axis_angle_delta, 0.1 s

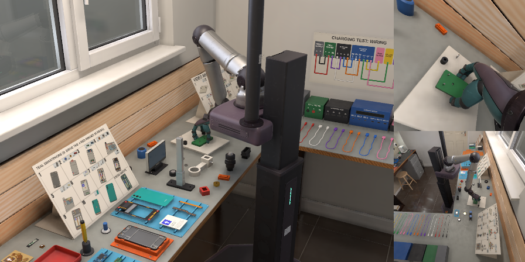R 450 -127 31, -1 1 -100, 99 10 -1, 57, tips 15 11 124, 24 83 125, 6 83 125, -10 43 56, -22 41 51. Base. Camera -997 1437 1053, 63 -66 -42, -73 -68 -1

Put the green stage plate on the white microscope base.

position: 0.0 0.1 0.6; gripper: 6.9; thumb: 0.0 -0.7 0.0; index: 0.0 0.5 0.0; middle: 0.0 0.7 0.0; ring: 0.0 -0.1 0.3; little: 0.0 -0.1 0.3
base: 0.0 0.0 0.0
